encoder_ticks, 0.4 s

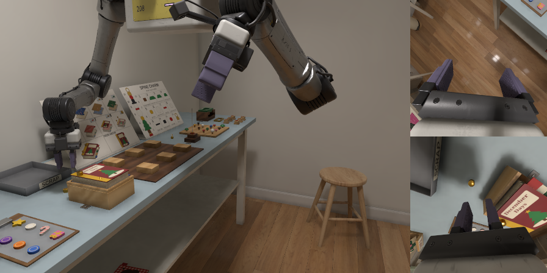R joints -2 30 -36 107 22 -87 -12, 307 -207 105, 0 0 -100, -79 61 0, 29. L joints -18 29 26 143 42 -94 144, 330 380 383, 55 -8 -83, -63 -70 -34, 94. Torso joints 681. Base. Camera 758 720 443, -75 -61 -26, -63 78 -1
2020,2389,1635,3270,2300,1061,1908,29,1839,2378,2340,3676,2531,977,3687,94,681,0,0,2048

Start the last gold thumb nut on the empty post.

2092,2468,1501,3208,2361,1172,1552,29,1838,2378,2341,3676,2531,977,3687,94,681,0,0,2048
